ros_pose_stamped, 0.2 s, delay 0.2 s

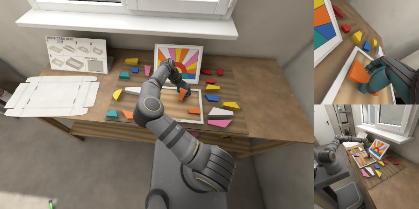R 483 57 48, -1 -1 -100, -28 -96 1, 32, tips 13 17 104, 18 62 105, 3 61 105. Base. Camera 7 166 691, 51 5 -86, 10 -100 0
pose: {position: {x: 0.4825, y: 0.0567, z: 0.0483}, orientation: {x: 0.990, y: -0.143, z: -0.003, w: 0.003}}
gripper: {position: 0.0322}
thumb: {thumb_x: 0.0126, thumb_y: 0.0166, thumb_z: 0.1043}
index: {index_x: 0.0180, index_y: 0.0620, index_z: 0.1052}
middle: {middle_x: 0.0034, middle_y: 0.0609, middle_z: 0.1048}
base: {forward: 0.0000, left: 0.0000, turn_left: 0.000}

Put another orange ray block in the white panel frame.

pose: {position: {x: 0.4825, y: 0.0567, z: 0.0421}, orientation: {x: 0.988, y: -0.152, z: -0.003, w: -0.002}}
gripper: {position: 0.0175}
thumb: {thumb_x: 0.0137, thumb_y: 0.0277, thumb_z: 0.1022}
index: {index_x: 0.0177, index_y: 0.0545, index_z: 0.1038}
middle: {middle_x: 0.0034, middle_y: 0.0580, middle_z: 0.1039}
